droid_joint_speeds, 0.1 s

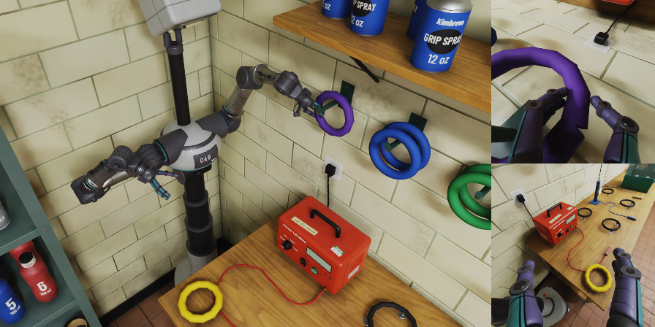R joints 150 95 82 126 -61 -74 92, 262 -238 448, 65 54 -53, 65 -75 3, 83, tips 0 -50 96, 8 49 97, -8 49 97. L joints 163 12 18 63 -55 -80 17, 396 286 549, 45 54 -71, -85 3 -52, 25, tips 0 25 95, 8 -10 97, -8 -13 98. Torso joints 494. Camera 1077 -638 1297, -57 50 -65, 66 75 0

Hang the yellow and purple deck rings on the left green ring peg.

[0.00, 0.00, 0.00, 0.00, 0.00, 0.00, 0.00, 0.00, 0.000, 0.000, 0.000, 0.000, 0.000, 0.000, 0.000, 0.000, 0.000, 0.04, -0.13, 0.06, -0.05, 0.09, -0.13, 0.03, 0.52, 0.000, 0.044, 0.008, 0.000, -0.072, -0.002, 0.000, -0.071, -0.003, 0.000]
